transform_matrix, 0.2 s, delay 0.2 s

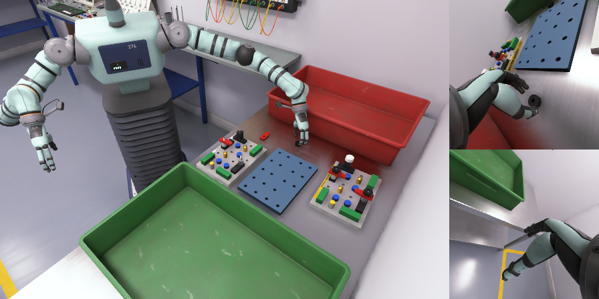R 508 -291 193, 0 0 -100, 100 0 0, 81, tips 13 -10 103, 18 89 104, 3 90 105. L 556 603 38, 0 0 -100, -100 5 0, 39, tips 12 -14 104, 20 -65 105, 6 -65 105. Base. Camera 1290 37 783, -71 23 -67, 33 94 -3
right matrix: 0.003 1.000 0.000 0.508 1.000 -0.003 0.004 -0.291 0.004 0.000 -1.000 0.193; gripper: 0.081; thumb: 0.013 -0.010 0.103; index: 0.018 0.089 0.104; middle: 0.003 0.090 0.105
left matrix: -0.053 -0.999 -0.004 0.556 -0.999 0.053 -0.002 0.603 0.002 0.004 -1.000 0.038; gripper: 0.039; thumb: 0.012 -0.014 0.104; index: 0.020 -0.065 0.105; middle: 0.006 -0.065 0.105
base: 0.000 0.000 0.000

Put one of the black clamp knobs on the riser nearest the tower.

right matrix: 0.003 1.000 0.000 0.508 1.000 -0.003 0.005 -0.291 0.005 0.000 -1.000 0.193
left matrix: -0.052 -0.999 -0.004 0.557 -0.999 0.052 0.001 0.603 -0.001 0.004 -1.000 0.017; gripper: 0.031; thumb: 0.012 -0.019 0.104; index: 0.020 -0.060 0.105; middle: 0.006 -0.060 0.105
